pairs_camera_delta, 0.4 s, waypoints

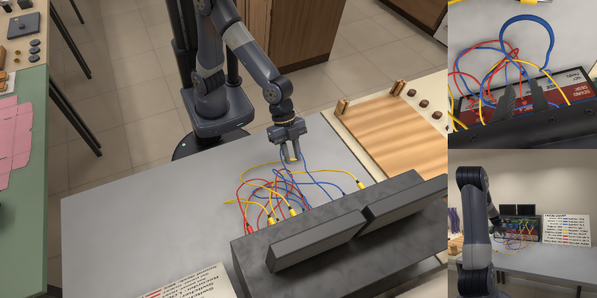R 220 29 881, 28 89 35, 92 -36 17, 26. Base. Camera 886, -6 -58 -82

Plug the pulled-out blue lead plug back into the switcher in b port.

position x=+6 y=+34 z=+14 grip=-10 | base forward=+0 left=+0 turn_left=+0.0
